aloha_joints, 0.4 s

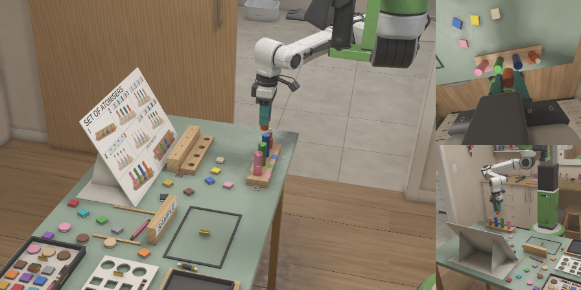R joints 77 79 -105 141 72 -89 61, 675 -91 974, 0 0 -100, 6 -100 0, 26. Torso joints 494. Base. Camera 307 1515 1804, 27 -83 -49, -95 -32 2
[1.352, 1.386, -1.837, 2.454, 1.250, -1.546, 1.065, 0.27, 0.494, 0.000, 0.000, 0.000]

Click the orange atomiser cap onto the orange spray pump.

[1.479, 1.411, -1.843, 2.320, 1.267, -1.484, 0.812, 0.01, 0.494, 0.000, 0.000, 0.000]
